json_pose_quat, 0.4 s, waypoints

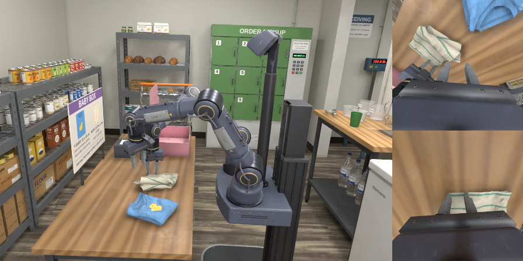R 500 -30 18, 0 0 -100, -100 -3 1, 30. L 526 147 141, 0 -20 -98, 69 71 -15, 36. Base. Camera 251 1308 666, 3 -95 -30, -100 -4 4
{"right": {"position": [0.500, -0.030, 0.018], "rotation": [0.003, 0.718, -0.696, -0.001], "gripper": 0.030}, "left": {"position": [0.526, 0.147, 0.141], "rotation": [0.038, 0.367, 0.925, -0.096], "gripper": 0.036}, "base": [0.000, 0.000, 0.000]}

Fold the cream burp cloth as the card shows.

{"right": {"position": [0.500, -0.030, 0.013]}, "left": {"rotation": [0.042, 0.367, 0.924, -0.096]}}
